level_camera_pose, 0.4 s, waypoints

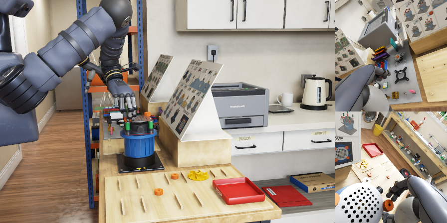R -145 251 1144, 2 100 -3, 53 -4 -85, 30, tips 15 24 124, 24 69 126, 6 69 125, -10 40 66, -22 39 60. L -321 206 1516, 0 100 0, -85 0 -53, 96, tips 15 12 123, 21 -106 124, 4 -106 125, -13 -107 122, -28 -104 102. Base. Camera 446, 0 20 98, 100 1 0
R464563536502600497553496415030t500500500i500500500m500500500r500500500l500500500 L420552629500600500415500447096t500500500i500500500m500500500r500500500l500500500 B500500500

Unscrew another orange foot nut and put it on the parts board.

R464563536502600497552496415022t500505500i500494500m500495500r500500499
